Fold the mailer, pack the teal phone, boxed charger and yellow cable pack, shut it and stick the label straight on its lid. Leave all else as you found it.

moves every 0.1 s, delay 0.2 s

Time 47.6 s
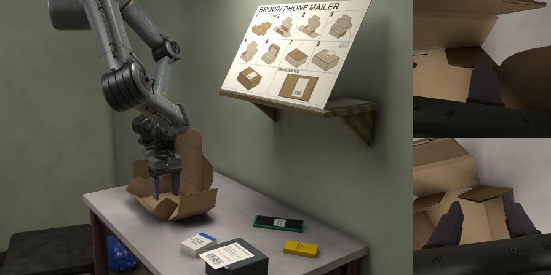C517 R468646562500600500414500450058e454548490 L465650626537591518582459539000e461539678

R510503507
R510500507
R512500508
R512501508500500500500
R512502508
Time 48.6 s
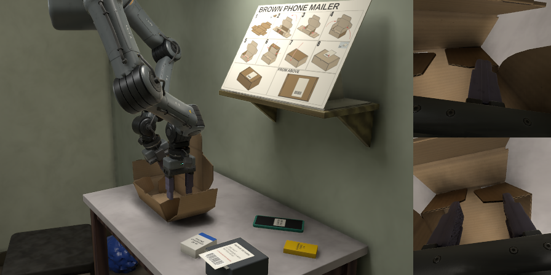C517 R479648570499600500414499449058e459550499 L465650626537591518583459539000e461539678

R505509504
R502509502
R499508500
hold
hold
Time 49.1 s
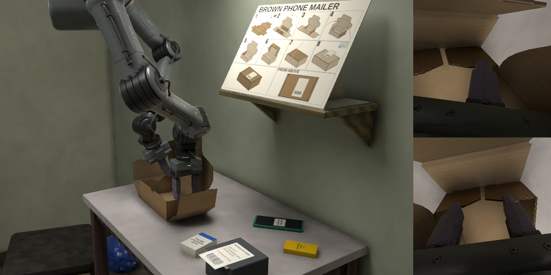C517 R484650573500600500414499449057e462551504 L465650626537591517583459539000e461539678

R498506499 L496489499
R499507499 L492471497499499501540
L489464497495494503540
L487468499490486505540
L483477503484476508540e469498537
R498507499e503499502 L479484504479468511533e468492540
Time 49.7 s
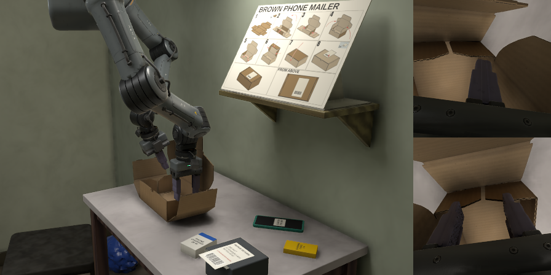C517 R484650573500600500414500449058e462551504 L463642625535592517582461541000e457539686

L477488507478464510500e466487541
L476491511480462507500e464483540
L474497518484460502500e462482537
L473501523488457498500e460483532
L472502527490456497500e461485525
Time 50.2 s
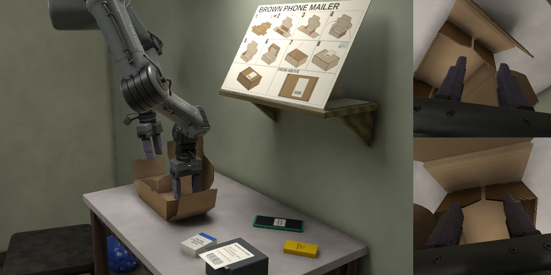C517 R484650573501600500414501449058e463551504 L451631628514599495544498590045e439535707

L473503529490457496500e463488518
L475508526489461496500e467493511
L478514522488468495500e472498505
L487524514484480492500e480503499
L495533505482492489500e488510493
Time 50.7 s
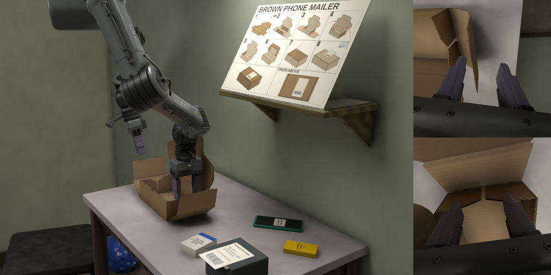C517 R484650573501600500414501449058e463551504 L437633641525596489467519592045e419527720

L502532497485498491500e496516488
L505526490490500494500
L509513483494500497500
L512501478497500499500
L516494476
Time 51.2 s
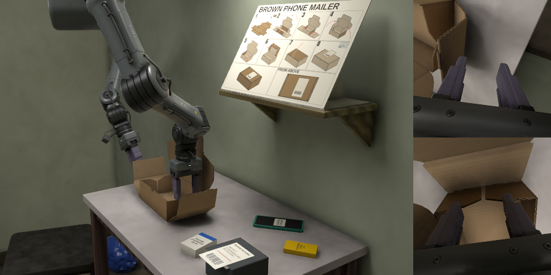C517 R484650573501600500414501449058e463551504 L435647644541587472455546576045e413533716

L516493473
L516496473e512511488
L516499473e514513485
L514503475e511513484
L513505478e509512484
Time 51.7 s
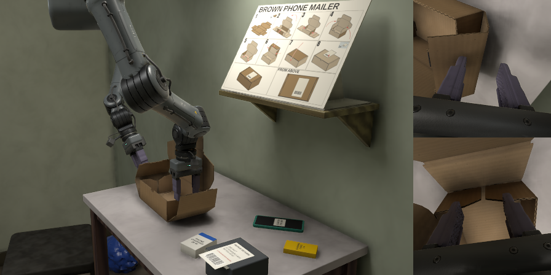C517 R484650573501600500414501449058e463551504 L443646629543585468456550574045e417539710

L511505481502500501500
L509506484504501502500
L507507487508500504500
L505507490512500507500
L504506493515500508500
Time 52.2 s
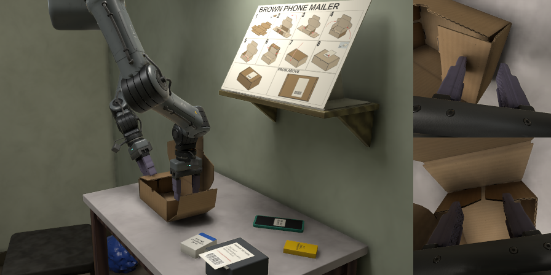C517 R484650573501600500414501449058e463551504 L450649617541586470456547576045e422545702

L502507497517500507500
L500508499518499507500
L500507500518499507487e504513474
L499508502516499504500
L498510503514499502500
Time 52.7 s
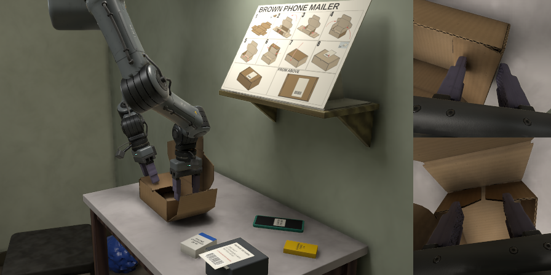C517 R484650573501600500414501449058e463551504 L452652614530595496451519585045e425551691

L495513506512500499500
L494515507510500497500
L494516508509500497500
L493516509510500499500
L494511508
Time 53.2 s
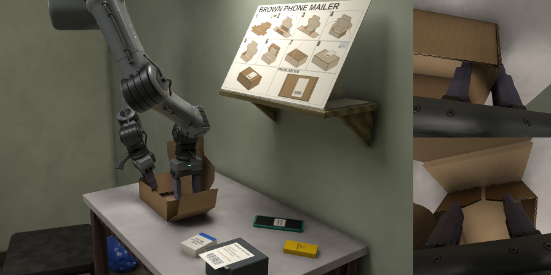C517 R484650573501600500414501449058e463551504 L451658616529593520450497586032e429556679

hold
hold
L497502503
L497502503501500501482
hold
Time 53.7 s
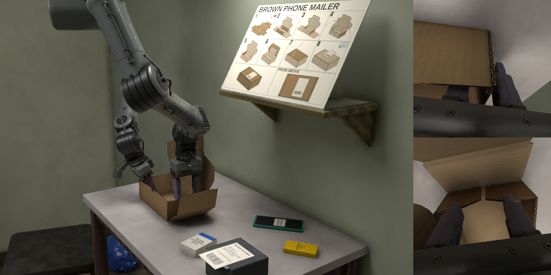C517 R484650573501600500414501449058e463551504 L450662617531591528450491586032e429557674

hold
hold
hold
hold
hold
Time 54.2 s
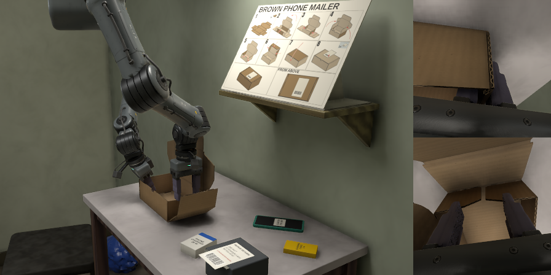C517 R484650573501600500414501449058e463551504 L449662618530591528450490586016e429557674

hold
R497505499
R497496500500501501500
R496487503500504501460
R492484519502514502460
R487487536504524503460
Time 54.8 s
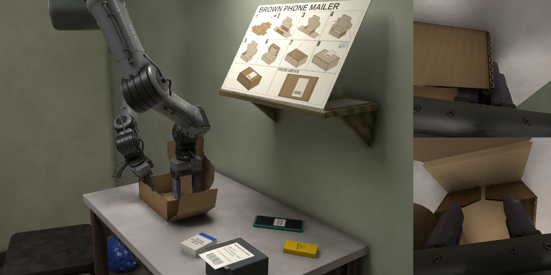C517 R484650573500600500414500449058e462551504 L449662618531591528450491586016e429557674

R483491546506531504500
R482493549506534505460
R483493551506535505468
R483493551506534504500
R483497546505526503500
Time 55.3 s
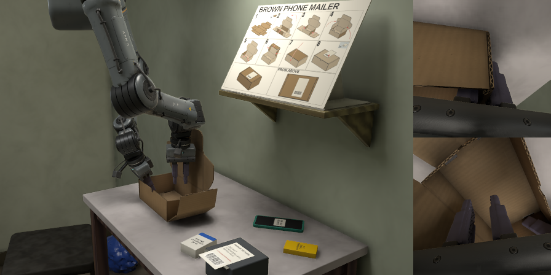C517 R477643592496599509400497492018e453557513 L449662618531591528450491586016e429557674

R482502540503516501500
R482506535502508500500
R482508532
R486510525
R490511517
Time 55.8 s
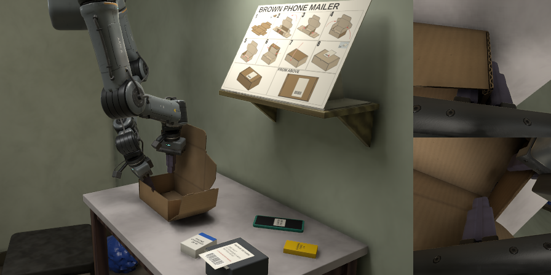C517 R467643616497598518406491533000e445561527 L449662618531591528449491586016e429557674

R494511508
R498510502
R501510499
R502510498
R502510497 L499500499501501501500
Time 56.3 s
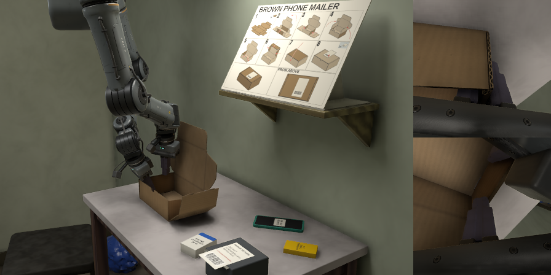C517 R463648624497598519406491533000e446561534 L449662618531591528449491586016e429557674

hold
hold
R502512496 L499504499
R502515496 L499508499
L499508499
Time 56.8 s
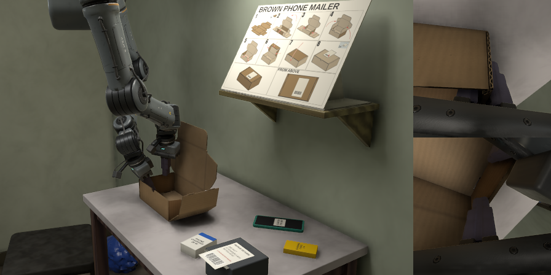C517 R463648624497598520406490533000e446560534 L449662618531591528450491586016e429557674

R501513497
hold
R501513497
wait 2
R501514496 L498503500501500501505
L498501500501499501500
L497498500501498501500
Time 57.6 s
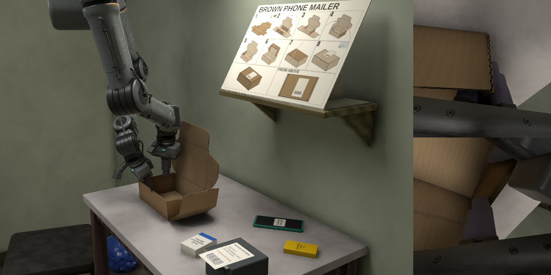C517 R463649624497598520406490533000e446560534 L449663618531591528449491586016e429557674

L497496500
L500497501501499501500
hold
R502515495
hold
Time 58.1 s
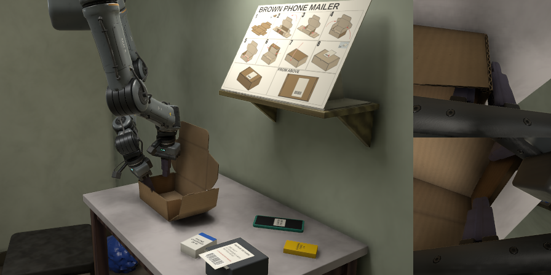C517 R463649624497598520406490533000e446561534 L448662618529591529448490585021e428557674

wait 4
L501499499
hold
hold
hold
R500504499498499499500 L501500501
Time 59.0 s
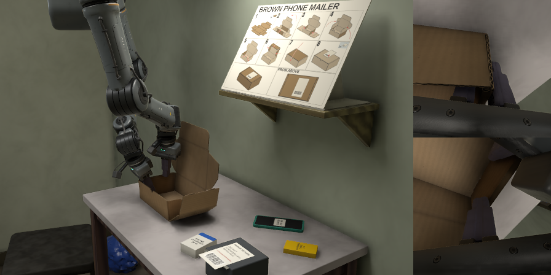C517 R463649624496598521406490532000e446560534 L448662618529591529447490584021e428557674

R499494500498499499540
R503485492499503500540 L501500500
R510480478500508500540
R515483465502513501540e490501464
R517486460503517502535
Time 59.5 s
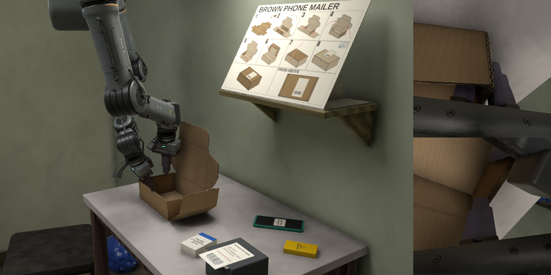C517 R463646624497598519406490534000e445561533 L449662619529591529447489584021e428557674

R518488458503518502500
R518488457502518502500
R518488457502518502500
R518488458503518502500
R518488458503518501500
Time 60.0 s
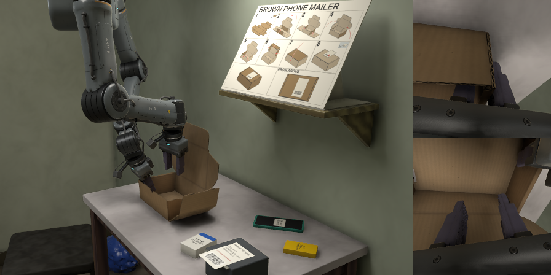C517 R473637600501597524423485562045e436561513 L449662618529591529448490584021e428557674

R519489457502517501500e485492475
R520492455502514501500e491491477
R520495454502510501500
R520500452501506501500
R521503451
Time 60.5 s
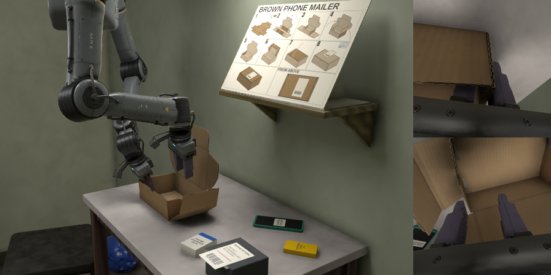C517 R483631576507596528445480581045e427557499 L449662618529591529448490584021e428557674

R522504450
R521505451
R517512459504500503500
R512520470508500505500
R506529485513500508500
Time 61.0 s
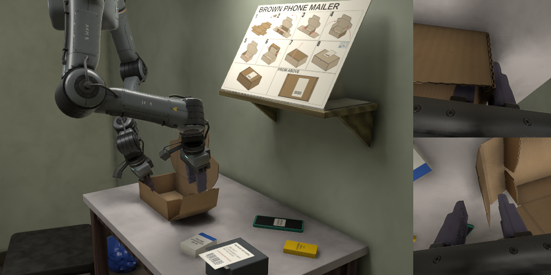C517 R494633549506595529449478583045e429551487 L449662618529591529448490584021e428557674

R500534498516500510500
R496531508513500508500
R492524513508500505500
R487510518504500503500
R485496523
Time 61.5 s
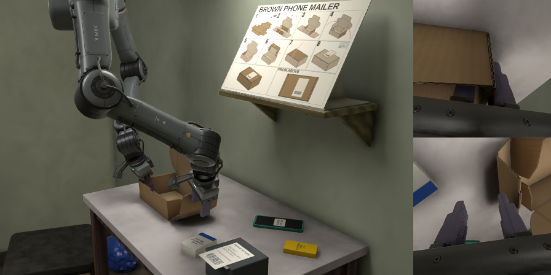C517 R495648545493586551453452575045e438552490 L449662618529591529447490584021e428557674

R483491525 L500500500
R482493527
R482497527
R484501526
R484503524
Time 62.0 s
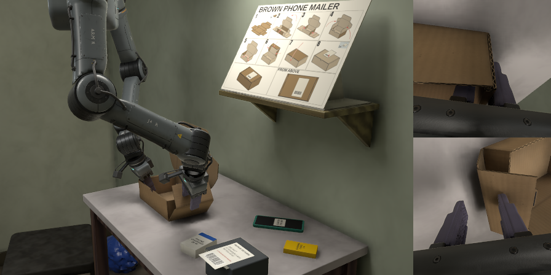C517 R487646558492585553454450574045e433554493 L449662618529591529448490584021e428557674

R486505522
R488506518498500499500
R490506516496500497500
R492506512492500494500
R494507510488500492500
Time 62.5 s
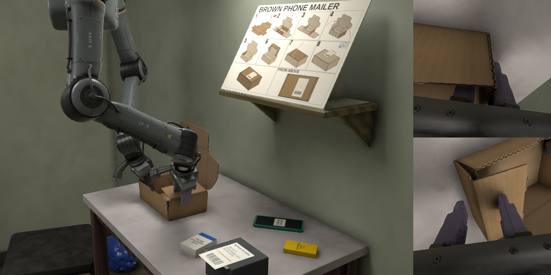C517 R480648570493586551454452575045e428556498 L449662619529591529448490584021e428557674

R495507507487500490500
R498507503486500488500
R499508500486501487500
R499508500487501487487
R500508499489501487500
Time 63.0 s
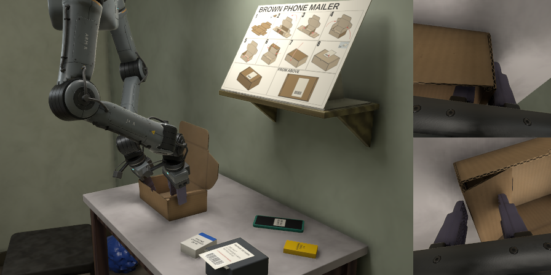C517 R477652574506594533448475582045e421557500 L449662619529591529447490584021e428557674

R502510497492501488500
R503513493496500489500
R502517492499499490500
R503520491498500490497
R505515491497500490500
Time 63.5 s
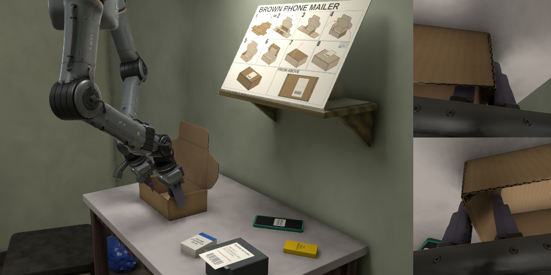C517 R478655573528595517447501585033e422556498 L449662619529591529448490584021e428557674

R503510493497500494500
hold
R502503497499500499500
hold
R501502497499500500503
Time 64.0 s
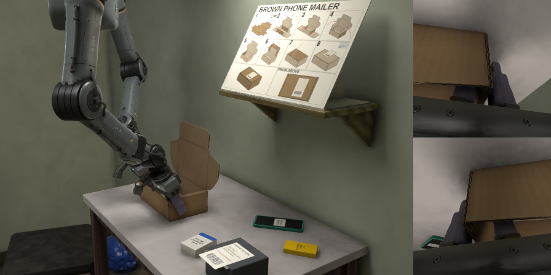C517 R479661570539591514448510585030e422557500 L449662618529591529447490584021e428557674

hold
hold
R501501498500500499484 L500500500500500500509
hold
hold
hold
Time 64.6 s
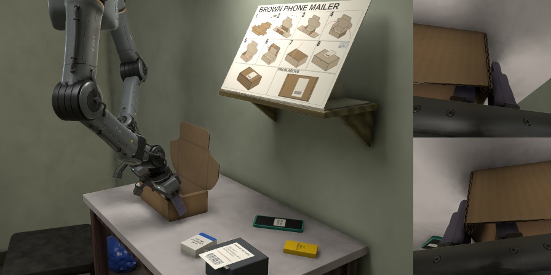C517 R479662570539591514448510585033e422557500 L449662618529591529447490584021e428557674

hold
R501501500499500500500
L499492499499500500500
L499475497495500500500
L501463496492500500470
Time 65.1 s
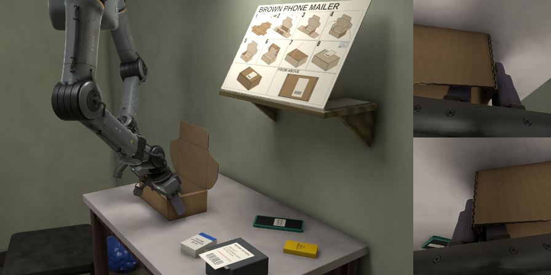C517 R479662570539591514447509585016e422557500 L449662618529591529447490584030e428557674

L503461495492502501500
L512469488493507502500
L528481479494516504500e497497508
L541490472495522505500
L545494471495525506500
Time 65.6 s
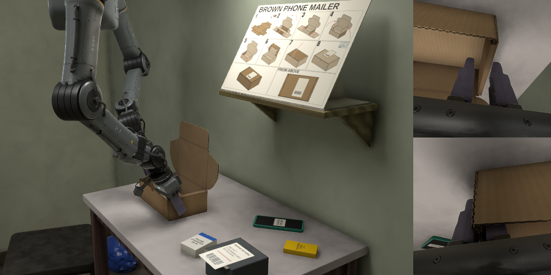C517 R479662570539591514447509585016e423557500 L451645615528594517452499588017e430553686

L544496471495526506500
L545496471495526506500
L543496471495524505500e518506469
L536499470496518504500e525502467
L529503470498511503500e525500465
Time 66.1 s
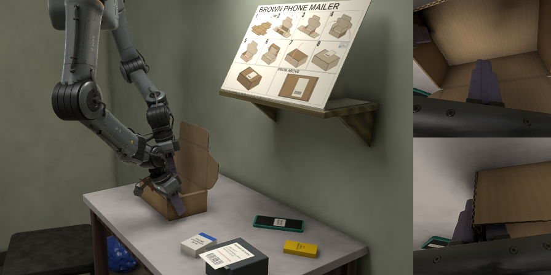C517 R479662570539591514448509585016e423557500 L474642599521598496496505600000e428556677

L523507468
L519509471
L515510478
L510511486
L504511494
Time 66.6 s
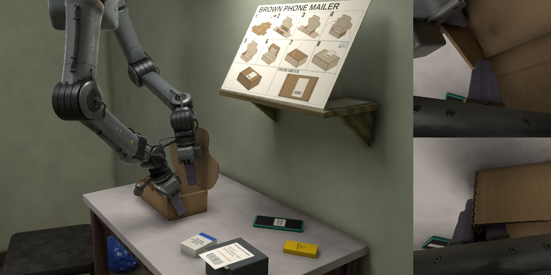C517 R479662570539591514448509585016e423557500 L489643584515598489514509599000e440556659

L501510499
L499510502
L498511503
L498511503
hold
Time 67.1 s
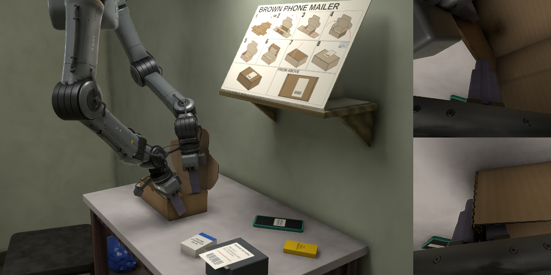C517 R479662570539591514448509585016e423557500 L492648578515598489514509599000e443555653

hold
R500505499 L498513503
R499508499 L498514503
R499508500 L498514503
R499507500 L498513503
hold
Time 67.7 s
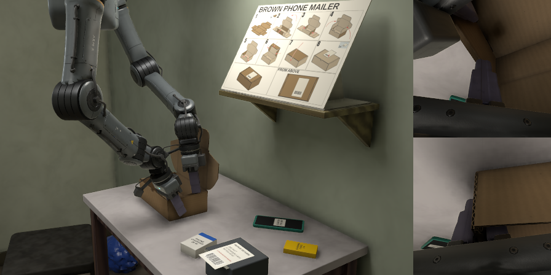C517 R479663570539591514448509585016e423557500 L492648579515598488514509599000e443555653

L498513503
hold
hold
R499503500498500500505
R500501500498501500500 L498514503
R500499501
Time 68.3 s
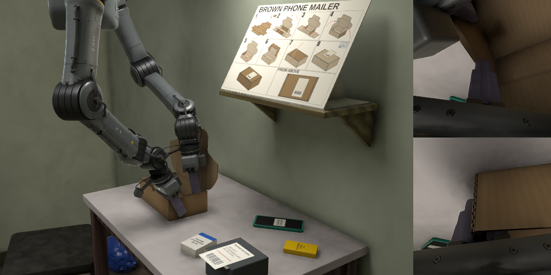C517 R479663570539591515448509585016e423557501 L492649579515598488514510599000e442556653

R500497501498501499500
hold
hold
hold
R499498501500500500509 L497503504501501500500
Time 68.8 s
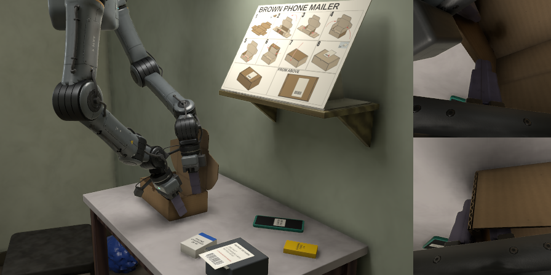C517 R480662570540591513449510585021e422557501 L492649578515598488514510598000e443556653

L495491506501501500540
R500500500500501500500 L484482512501496499540
R500498499500501501500 L472479519501490498540e476505532
R498485500501501503500 L460482526502485498540e470504538
R497470499502500505500 L456483528501482498535e468502540
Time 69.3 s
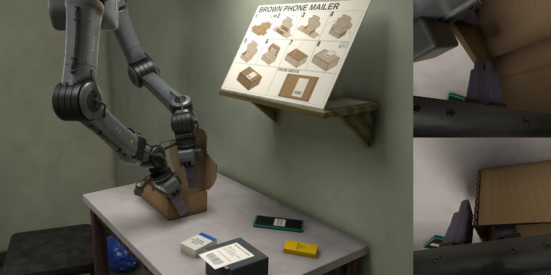C517 R480662570540591513449510586030e422557501 L488643582516598489511509599008e439557658

R496464498503500506500 L454485528501482498500
R496464497503500507520 L454487530501483498500
R496469487502500507500 L453490531501485498500
R496473475502500506500e492482472 L453493532501487498500
R494477465502500506500 L455494532500489498500
